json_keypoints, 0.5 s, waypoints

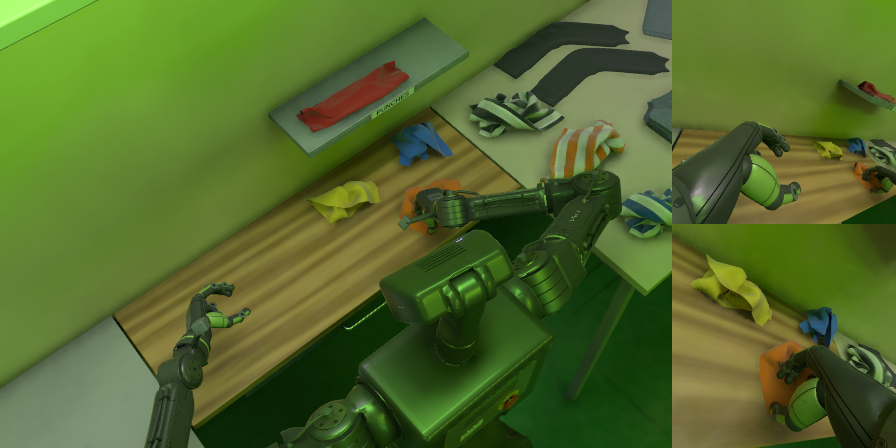R 431 -330 815, 2 -2 -100, 92 -39 2, 34, tips 15 23 124, 24 71 125, 6 71 125, -10 41 66, -21 39 60. L 447 181 1002, 0 -87 -50, -100 1 -1, 46, tips 15 -17 124, 23 -77 125, 7 -77 125, -10 -40 66, -22 -39 60. Base. Camera -325 439 2433, 46 -31 -83, -62 -79 -5
{"right": {"points": [428.9, -327.7, 935.2, 406.3, -319.2, 814.7, 455.6, -340.2, 815.9], "thumb": [14.7, 22.5, 123.9], "index": [24.0, 70.9, 125.1], "middle": [6.1, 71.4, 125.3], "ring": [-10.1, 40.7, 66.0], "little": [-21.4, 38.8, 59.8]}, "left": {"points": [447.3, 285.1, 1062.0, 414.3, 181.1, 1002.2, 479.9, 180.8, 1002.6], "thumb": [15.0, -16.6, 124.1], "index": [23.4, -77.3, 125.5], "middle": [6.6, -77.2, 125.1], "ring": [-10.0, -40.2, 66.0], "little": [-21.6, -39.2, 59.8]}, "base": [0.0, 0.0, 0.000]}

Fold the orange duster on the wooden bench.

{"right": {"points": [428.1, -327.6, 934.0, 411.5, -321.8, 813.5, 448.7, -337.6, 814.4], "thumb": [15.0, 27.4, 124.0], "index": [24.0, 63.5, 125.1], "middle": [6.1, 62.2, 125.3], "ring": [-10.1, 40.7, 65.6], "little": [-21.2, 38.7, 59.1]}, "left": {"points": [447.8, 284.3, 1061.7, 414.9, 180.3, 1001.9, 480.2, 180.0, 1002.2], "thumb": [15.1, -16.5, 124.1], "index": [23.4, -76.3, 124.7], "middle": [6.5, -77.2, 125.1], "ring": [-10.0, -40.6, 65.2], "little": [-21.1, -39.4, 59.1]}, "base": [-0.8, -0.6, 0.001]}
